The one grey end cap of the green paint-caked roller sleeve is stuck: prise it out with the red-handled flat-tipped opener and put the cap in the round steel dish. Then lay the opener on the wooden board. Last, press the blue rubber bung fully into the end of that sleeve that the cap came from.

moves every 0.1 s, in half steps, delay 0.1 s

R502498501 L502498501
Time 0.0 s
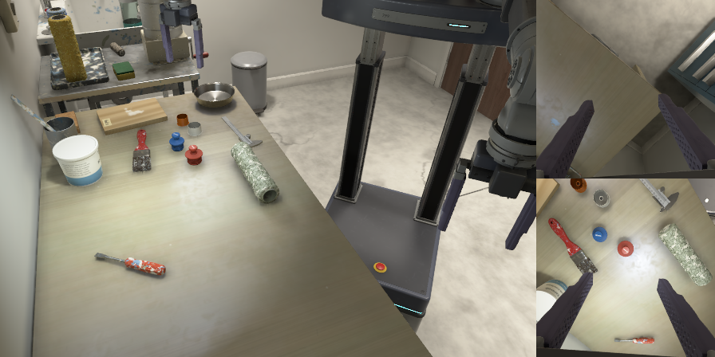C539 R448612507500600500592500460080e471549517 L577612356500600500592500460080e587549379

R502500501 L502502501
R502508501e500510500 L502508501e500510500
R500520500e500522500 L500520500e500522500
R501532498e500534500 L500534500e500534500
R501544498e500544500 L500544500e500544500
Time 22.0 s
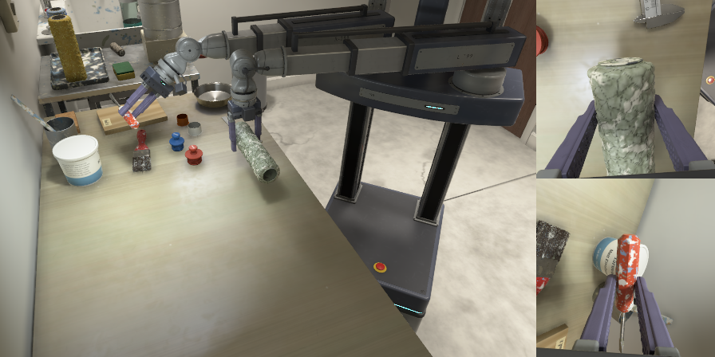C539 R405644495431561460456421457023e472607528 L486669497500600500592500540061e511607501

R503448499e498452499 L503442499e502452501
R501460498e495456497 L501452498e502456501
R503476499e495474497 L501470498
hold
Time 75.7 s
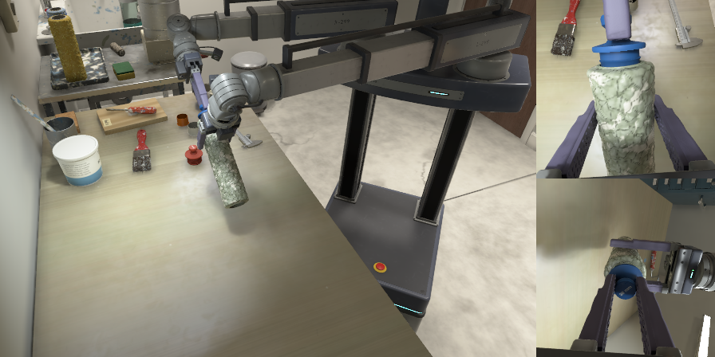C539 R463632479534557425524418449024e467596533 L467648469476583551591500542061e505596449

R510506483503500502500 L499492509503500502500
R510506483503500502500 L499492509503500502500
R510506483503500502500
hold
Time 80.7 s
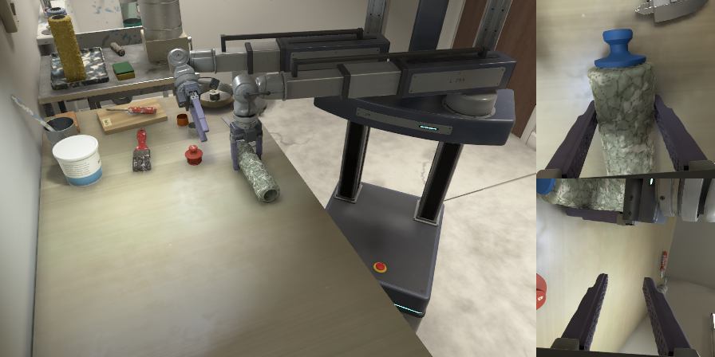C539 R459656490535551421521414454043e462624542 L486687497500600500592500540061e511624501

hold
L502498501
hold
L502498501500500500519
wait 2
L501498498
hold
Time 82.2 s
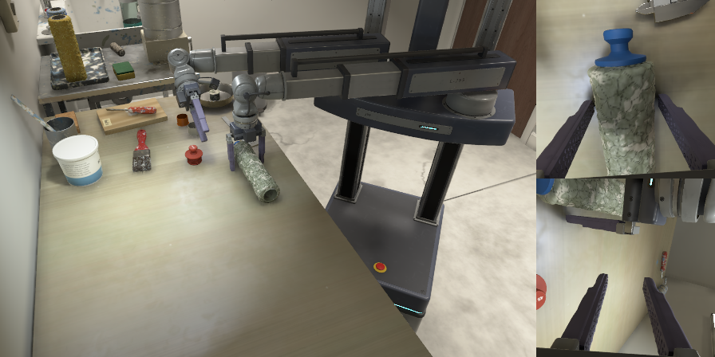C539 R459656490535551422521414454043e462624542 L486687497500600500592500540080e511624501

R501468498e500472500 L501470498e498472499
R503452499e499458502 L500452500e498458499
R503440499e499452502 L500438500e498452499
R503436499e498450503 L502436501e500450500
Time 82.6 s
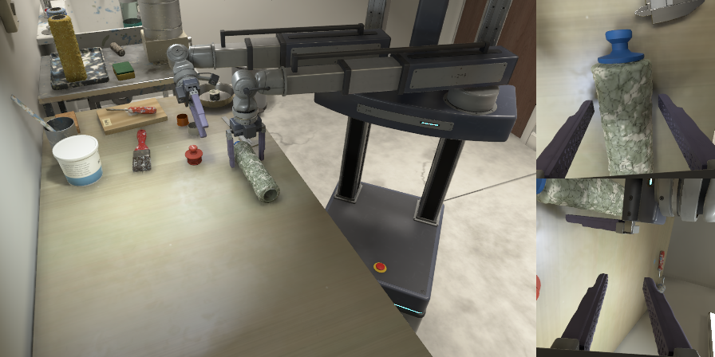C539 R459650490536551421521414454043e462617543 L486681497500600500592500540080e511617501

R501440498e499452502 L503438499e500452500
R501442498e499452502 L501436498e500452500
R501444498e499452502 L501438498e498452499
R503444499e499452502 L501436498e498452499
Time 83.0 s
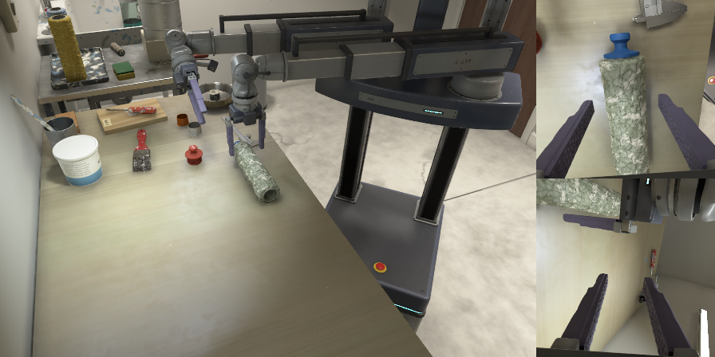C539 R459641490536549421521413455043e462609543 L486672497500600500592500540080e511609501

R503446499e500452500 L503438499e500452500
R503454499e501452498 L503448499e500452500
R501470498e501466498 L500462500e500466500
L500484500
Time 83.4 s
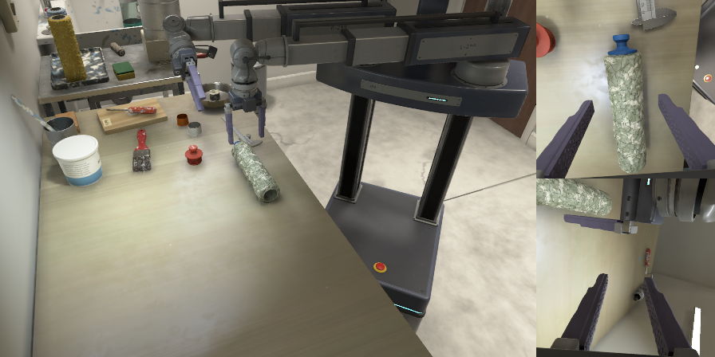C539 R459631490536550421521413454043e462599543 L486662497500600500592500540080e511599501

hold
L503500499
hold
hold
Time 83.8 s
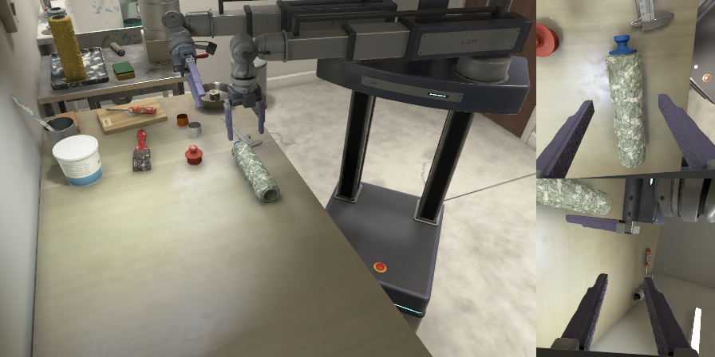C539 R459630490535551422521414454043e462598542 L486660497500600500592500540080e511598501

hold
hold
hold
hold
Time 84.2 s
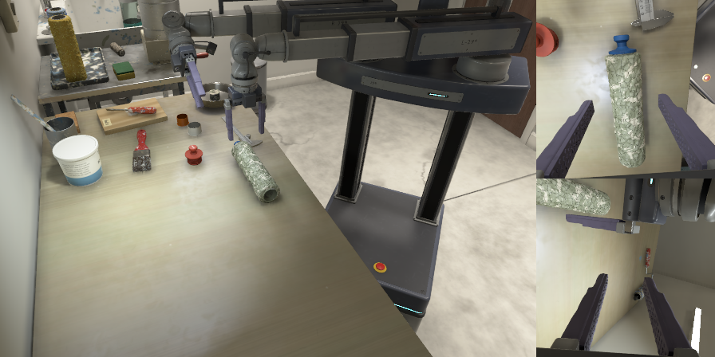C539 R459630490535551422521414454043e462598542 L486660497500600500592500540080e511598501

hold
hold
hold
hold
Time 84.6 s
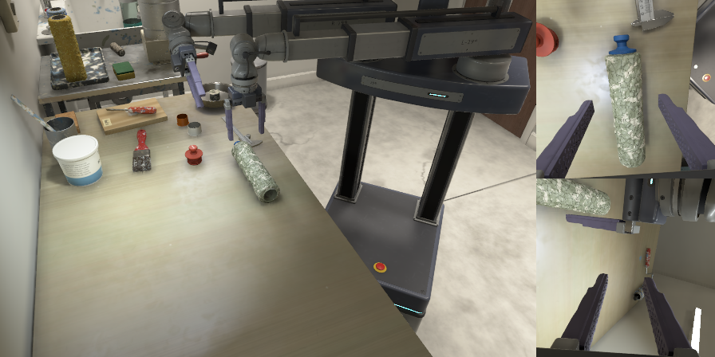C539 R459630490535551422521414454043e462598542 L486660497500600500592500540080e511598501

done
